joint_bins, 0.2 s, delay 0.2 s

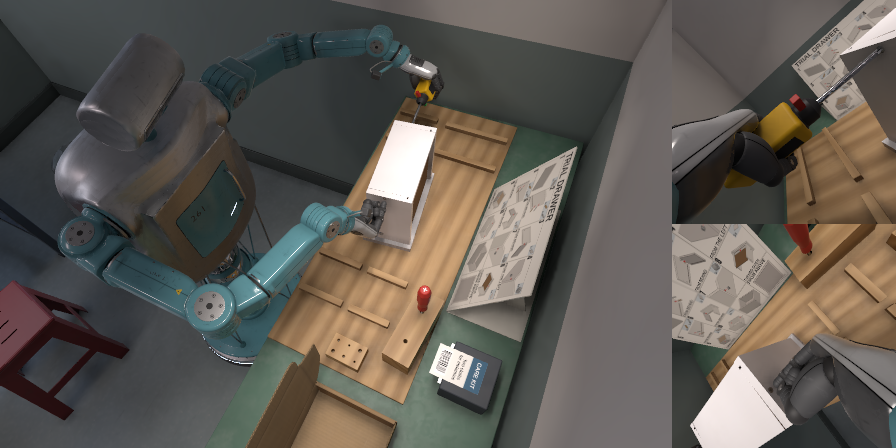R joints 88 6 -88 82 -106 46 -19, 518 191 222, 6 98 -20, 34 -21 -92, 0, tips 21 44 80, 17 49 124, 6 44 74. L joints -12 68 31 88 79 -43 -9, 483 614 187, 33 -1 -94, -93 -13 -33, 0, tips 20 -42 120, 23 -51 115, 6 -39 102. Torso joints 306. Base. Camera 795 -371 1172, -32 42 -85, 88 46 -11

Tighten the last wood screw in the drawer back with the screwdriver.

128 126 128 126 128 128 128 0 128 128 128 128 126 127 128 128 128 127 127 128 130 126 128 130 0 128 128 128 128 128 128 128 128 128 128 128 128 128
